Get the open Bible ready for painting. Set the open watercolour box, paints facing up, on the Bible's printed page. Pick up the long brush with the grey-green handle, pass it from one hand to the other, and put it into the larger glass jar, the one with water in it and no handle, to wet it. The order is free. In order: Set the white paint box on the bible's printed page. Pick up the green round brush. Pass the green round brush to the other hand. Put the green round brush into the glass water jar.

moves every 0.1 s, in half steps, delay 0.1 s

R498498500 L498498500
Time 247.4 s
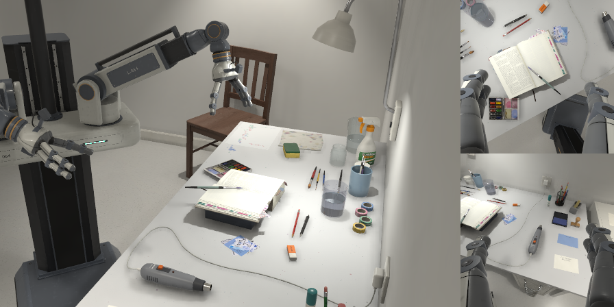C526 R409627504589545492497488401126t500425646i512574647m488574647e345605531 L505626604521594473422499437126t500575645i512426647m488426647e471579626

R498502500 L498502500
R498512502e500516500 L498512502e500514500
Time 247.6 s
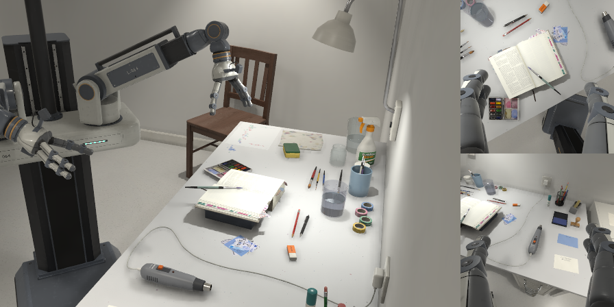C526 R409627504589545492497488401126t500425646i512574647m488574647e345605531 L505626604520594473422499437126t500575645i512426647m488426647e471579625

R498528502e500530502 L500526502e500530500
R500540502e500542500 L500540500e500542500
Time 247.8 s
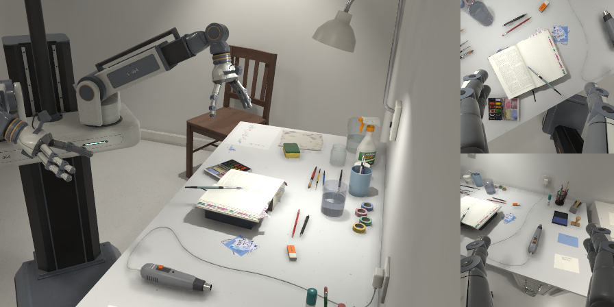C526 R409630504589545492497488401126t500425646i512574647m488574647e345607531 L505628604520594473422499437126t500575645i512426647m488426647e471581625

R500548500e500550500 L498548500e498550500
R498550500e500552500 L498550500e498552500
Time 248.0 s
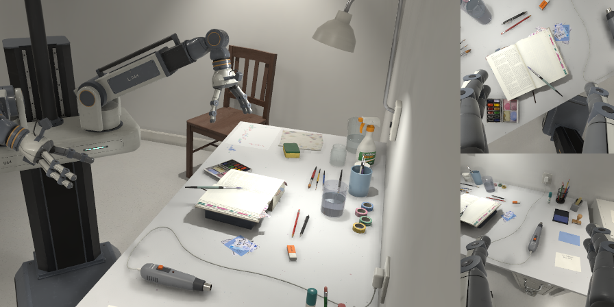C526 R409635504589545492497488401126t500425646i512574647m488574647e345611532 L505633604520594473422499437126t500575645i512426647m488426647e471585625

R498548500e500548500 L498548502e498550502
R498544502e500546500 L498544502e500546500
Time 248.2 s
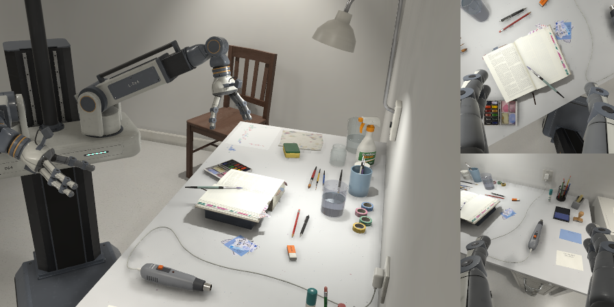C526 R409641504589545492497488401126t500425646i512574647m488574647e345617531 L505639604520594473422499437126t500575645i512426647m488426647e471591625

R498536502e500538500 L500536500e500538500
R498536500e500538500 L500534500e500538500
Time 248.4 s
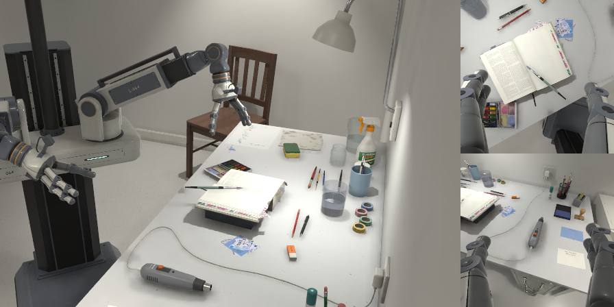C526 R409645504589545492497488401126t500425646i512574647m488574647e345622532 L505644604521594473422499437126t500575645i512426647m488426647e470596626

R500540500e500542500 L498538502e500542500
R500542500e500544500 L498542502e498544500
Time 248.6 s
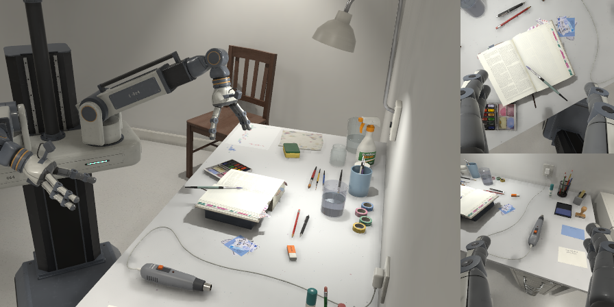C526 R409650504589545492497488401126t500425646i512574647m488574647e345626532 L505648604520594473422499437126t500575645i512426647m488426647e471600625

R498538502e500540500 L498538500e500542500
R498526502e500530500 L498526500e500530500
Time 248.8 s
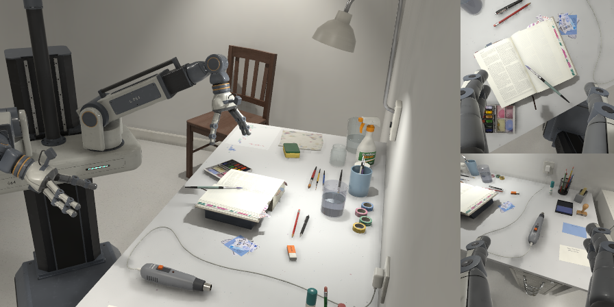C526 R409655504589545492497488401126t500425646i512574647m488574647e345631531 L505653604520594473422499437126t500575645i512426647m488426647e471605626

R498510500 L498510500
Re500504500 Le500504500
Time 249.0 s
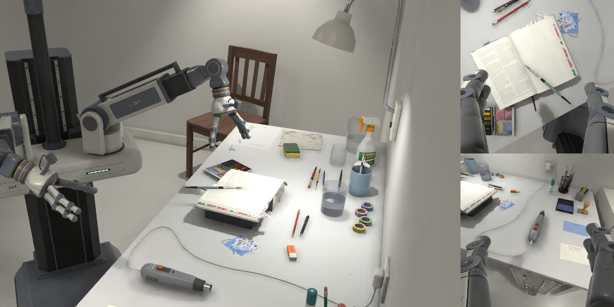C526 R409657504589545492497488401126t500425646i512574647m488574647e345635532 L505656604520594473422499437126t500575645i512426647m488426647e471609625

hold
hold
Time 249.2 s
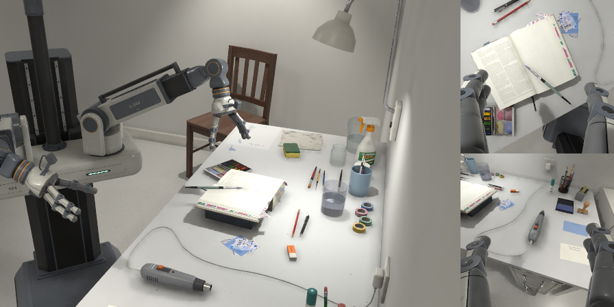C526 R409657504589545492497488401126t500425646i512574647m488574647e345635531 L505656604521594473422499437126t500575645i512426647m488426647e471609625

hold
hold
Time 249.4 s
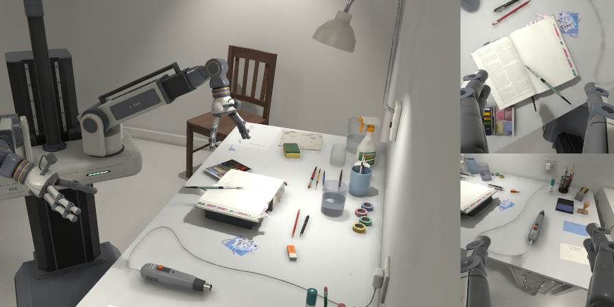C526 R409657504589545492497488401126t500425646i512574647m488574647e345635531 L505655604521594473422499437126t500575645i512426647m488426647e471609625

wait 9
Lt500503499i500497499m500497499
Lt500512493i500488494m500488494
L500498502t500520486i500479487m500479487
